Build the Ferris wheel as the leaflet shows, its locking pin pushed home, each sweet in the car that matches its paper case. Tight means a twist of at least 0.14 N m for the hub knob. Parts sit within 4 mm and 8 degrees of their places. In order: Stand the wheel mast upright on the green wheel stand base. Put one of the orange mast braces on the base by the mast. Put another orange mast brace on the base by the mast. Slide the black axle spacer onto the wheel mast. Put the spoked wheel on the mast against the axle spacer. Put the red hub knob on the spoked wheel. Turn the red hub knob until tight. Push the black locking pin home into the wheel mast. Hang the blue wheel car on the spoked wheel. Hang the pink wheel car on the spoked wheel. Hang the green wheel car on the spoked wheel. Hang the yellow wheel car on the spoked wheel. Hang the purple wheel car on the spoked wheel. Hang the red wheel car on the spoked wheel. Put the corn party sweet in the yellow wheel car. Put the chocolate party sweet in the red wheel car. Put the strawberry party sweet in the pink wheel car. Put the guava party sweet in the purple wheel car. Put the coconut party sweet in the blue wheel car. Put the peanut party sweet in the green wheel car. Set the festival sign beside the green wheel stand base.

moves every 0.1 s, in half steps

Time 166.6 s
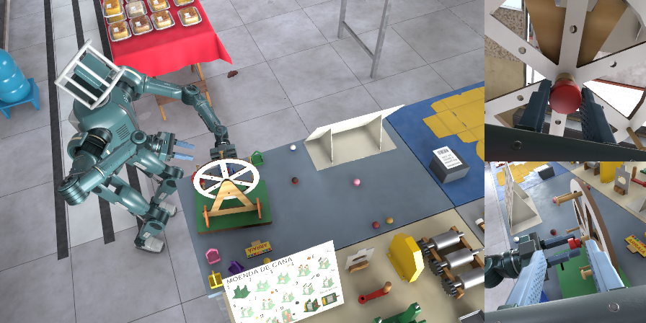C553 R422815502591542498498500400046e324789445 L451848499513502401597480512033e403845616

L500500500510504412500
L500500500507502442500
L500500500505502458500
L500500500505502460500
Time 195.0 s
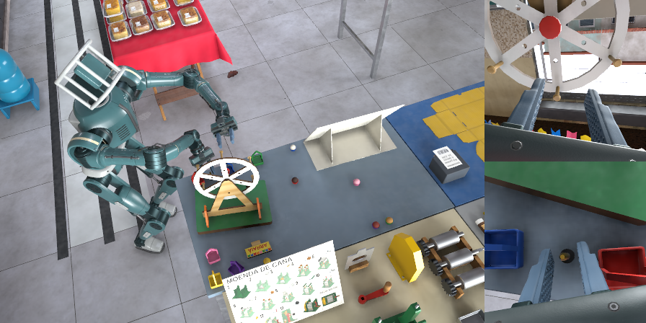C553 R425900535531586460420501440028e383815498 L452834526512496401594470513047e403840642

hold
R500500500500502500472
hold
R500500500500500500500
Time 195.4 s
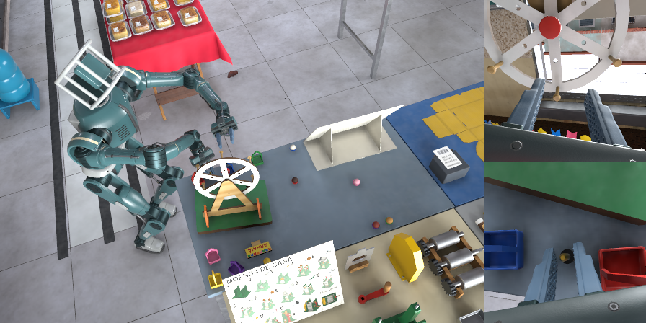C553 R425900535530586460419501441016e383814498 L452834526512496401594470513047e403840642

hold
hold
hold
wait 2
R500484500
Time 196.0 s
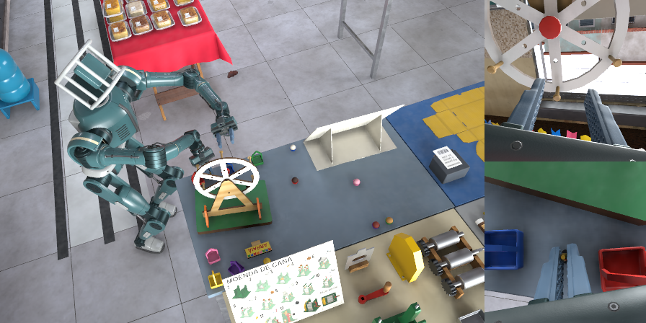C553 R425900535531586460420501440007e383814498 L452834526512496401594470513047e403840642

R500468500
R498446500502500500500
R496432498506498502500
R496412494512496502500
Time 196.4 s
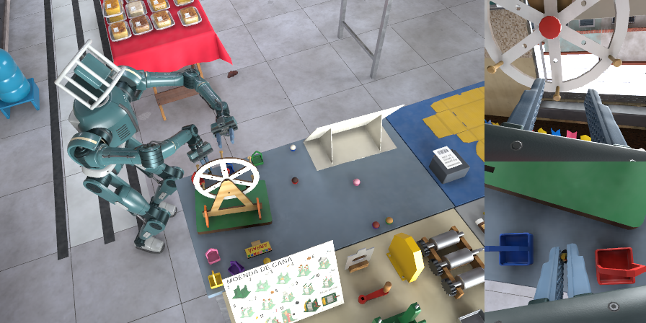C553 R425888535531588463420502440007e382808495 L452834526512496401594470513047e403840642

R496398490520496502500
R494386486526496501500
R492382484530494501500 L498500498500500500496
R490378480538492501500 L492498500502502492500
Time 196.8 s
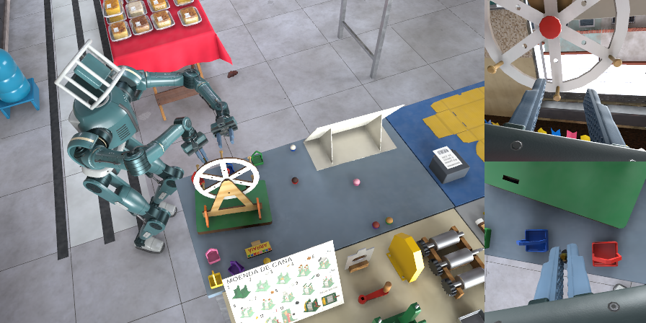C553 R423864532531593482423513438007e373797479 L452834526512496401594469513042e403840642

R487380476546490501500e426476402 L482496500502504482500
R485382472554488503500 L468490501501508468500
R481386470562488503500 L456488501503510454500
R481394466566488503500 L444486503503514442500
